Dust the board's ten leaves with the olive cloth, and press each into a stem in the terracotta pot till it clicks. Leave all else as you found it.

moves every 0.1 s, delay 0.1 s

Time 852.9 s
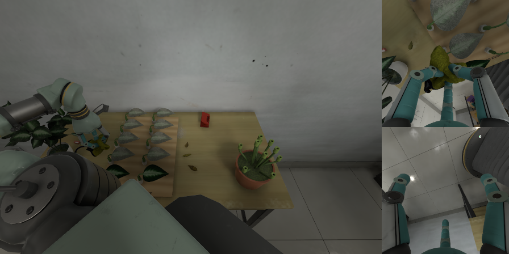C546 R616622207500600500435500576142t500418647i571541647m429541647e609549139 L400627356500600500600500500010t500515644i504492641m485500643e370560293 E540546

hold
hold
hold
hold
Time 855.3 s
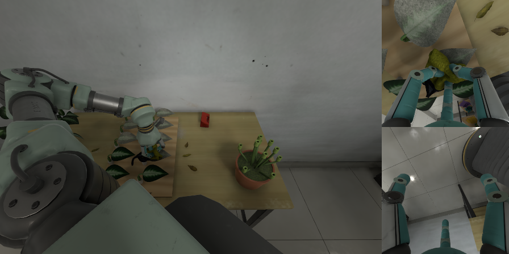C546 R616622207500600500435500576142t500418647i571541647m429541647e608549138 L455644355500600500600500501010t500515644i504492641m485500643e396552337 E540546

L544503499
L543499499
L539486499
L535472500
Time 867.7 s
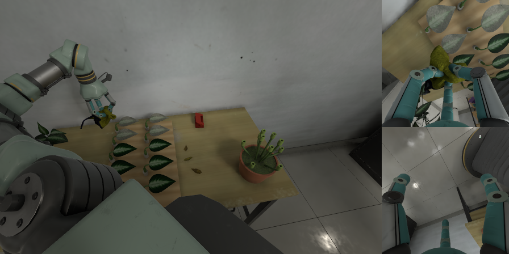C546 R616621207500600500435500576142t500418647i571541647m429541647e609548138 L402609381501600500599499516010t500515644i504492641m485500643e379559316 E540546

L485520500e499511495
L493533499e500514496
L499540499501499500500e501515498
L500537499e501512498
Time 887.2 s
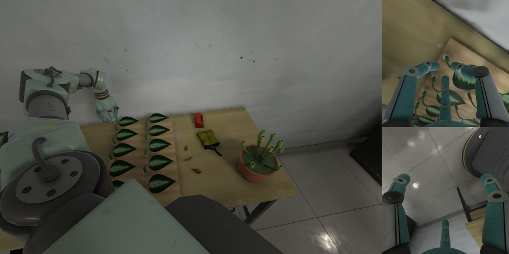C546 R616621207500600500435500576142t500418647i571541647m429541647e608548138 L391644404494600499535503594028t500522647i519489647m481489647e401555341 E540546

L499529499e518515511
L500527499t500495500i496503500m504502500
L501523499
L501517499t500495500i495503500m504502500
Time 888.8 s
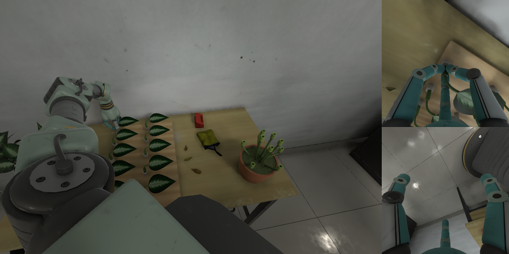C546 R616621207500600500435500576142t500418647i571541647m429541647e608548138 L391658404494600499534503594006t500510646i508495646m489493647e409564345 E540546

Lt500490495
L501497499
hold
L501497498
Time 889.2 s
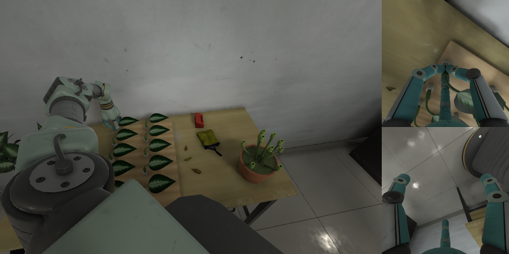C546 R616621207500600500435500576142t500418647i571541647m429541647e608548138 L392658404494600499534503594006t500510646i508495646m489493646e409564345 E540546

hold
hold
hold
L500487499
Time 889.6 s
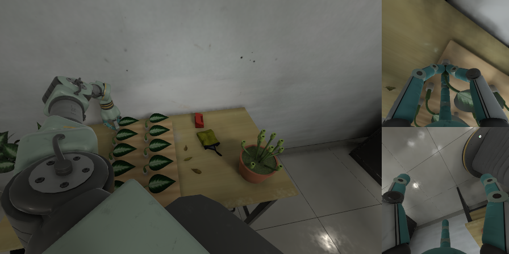C546 R616621207500600500435500576142t500418647i571541647m429541647e608548138 L392658404494600499534503594006t500510646i508495646m489493646e409564345 E540546

L501476498
L505464497
L511460494500504500500
L524456488499520499500
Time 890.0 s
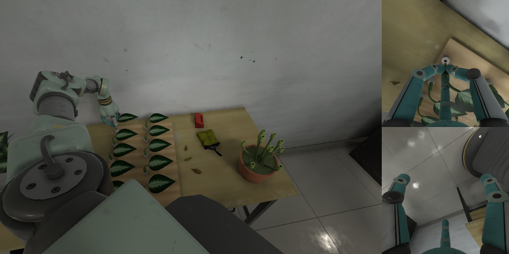C546 R616621207500600500435500576142t500418647i571541647m429541647e608548138 L393649404494600499534503594005t500510646i508495646m489493646e405559343 E540546

L537456481498538499500
L550458476498549499500t500489494i486507492m515511490
L557462473498551499500t500487493i484508490m517512488
L562467470498548499500t500486492i483509489m519512487
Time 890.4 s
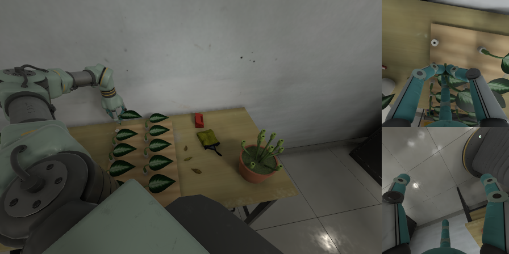C546 R616621207500600500435500576142t500418647i571541647m429541647e609548138 L407634397495600500572504569005t500510646i508495646m489494646e394552334 E540546

L565471469498544499500
L567475468498541499500
L567477468498539499500
L567480468499538500500
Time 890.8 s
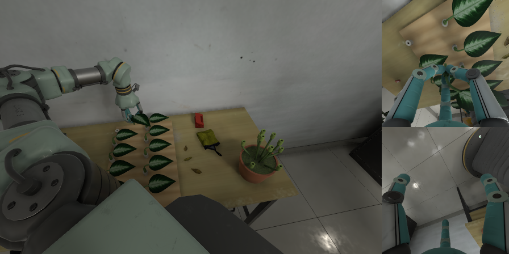C546 R616621207500600500435500576142t500418647i571541647m429541647e608548138 L431624387495600501598504519004t500510646i507495646m489494646e391551332 E540546

L567481468499536500500
Re501501501 L568482468499535499500t500488494i487507492m517510490e526490524
L568483468498535499500t499490495i489506493m515509491e532488526
L568484468498534499500t499488494i487507492m517510490e539486529
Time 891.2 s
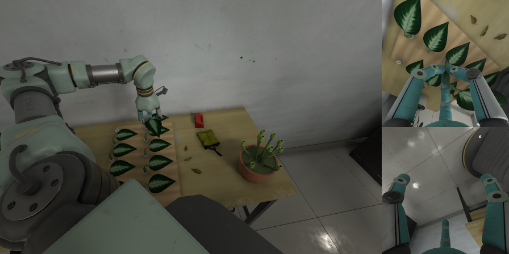C546 R616621207500600500435500576142t500418647i571541647m429541647e608549138 L459617374496600502595504468005t500510646i507495646m489494646e400548340 E540546

L568487467499534500500t499490495i489506494m515508491e544485530
Re501499501 L568488467499534500500
L568488467499534500500
L568489468499534499500t499491495
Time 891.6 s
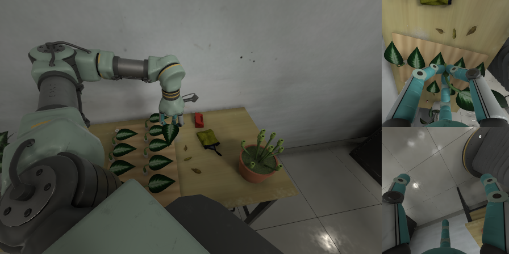C546 R616621207500600500435500576142t500418647i571541647m429541647e608549138 L484613363496600502572504431005t500510646i508495646m489494646e417542351 E540546

L568491467499535499500
L568492467499536500500
L569492467499537500500
L569494468499539500500
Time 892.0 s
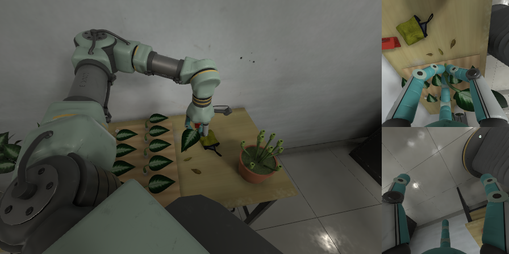C546 R616622207500600500435500576142t500418647i571541647m429541647e608549138 L506611352497600503540504408005t500510646i508495646m489494646e436538358 E540546

L568496468499541499500
L566498468500543500500
L563500469500545500500
L557503473500545500500
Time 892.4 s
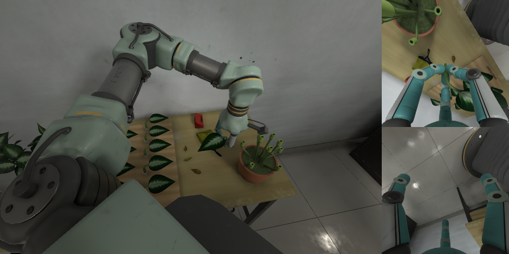C546 R616622207500600500435500576142t500418647i571541647m429541647e607549138 L534610340498600503481503402005t500510646i508495646m489494646e470534359 E540546

L549506477500543500500
L539508482500536500500
L530509485500526500500
L519510490500515500500
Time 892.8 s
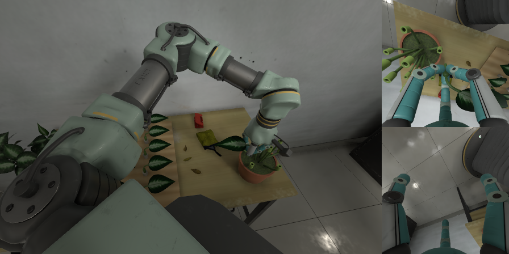C546 R615622207500600500435500576142t500418647i571541647m429541647e607549138 L549612333499600504441502419005t500510646i508495646m489494646e484534355 E540546

L510509494
L504507498
L501504499
hold
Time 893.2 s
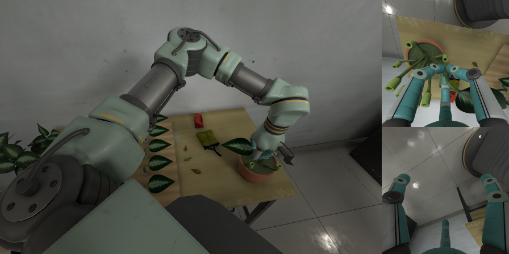C546 R615622207500600500435500576142t500418647i571541647m429541647e607549138 L554616331499600504434502425006t500510646i508495646m489494646e491536353 E540546

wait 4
L498499500
L497500501
hold
hold
